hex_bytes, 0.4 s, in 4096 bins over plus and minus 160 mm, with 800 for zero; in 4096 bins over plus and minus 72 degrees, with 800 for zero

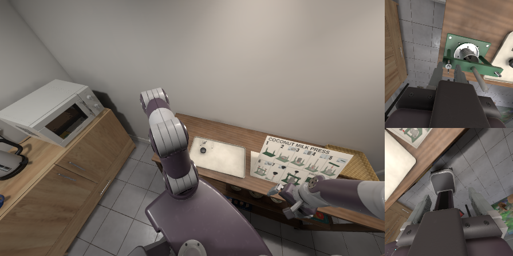R 374 610 81, 0 100 0, 68 0 -73, 94. L -211 715 529, 0 100 0, 96 0 -27, 30. Base. Head 47 52. Camera 875, 0 79 61, 100 0 0

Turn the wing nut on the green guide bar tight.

80080080080080080000080394477E800800800FD1800800800800800
